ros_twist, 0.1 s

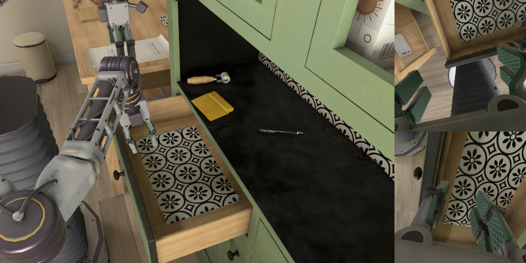R 495 -213 879, 13 0 -99, 99 0 13, 46. L 508 -4 1062, 0 0 -100, 0 -100 0, 112. Camera 387 -914 1490, 28 71 -64, 93 -37 0

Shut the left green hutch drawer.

right_twist: {linear: {x: -0.009, y: 0.000, z: 0.003}, angular: {x: 0.00, y: 0.00, z: 0.00}}
right_gripper: {position: 0.046}
left_twist: {linear: {x: 0.000, y: 0.000, z: 0.000}, angular: {x: 0.00, y: 0.00, z: 0.00}}
left_gripper: {position: 0.112}
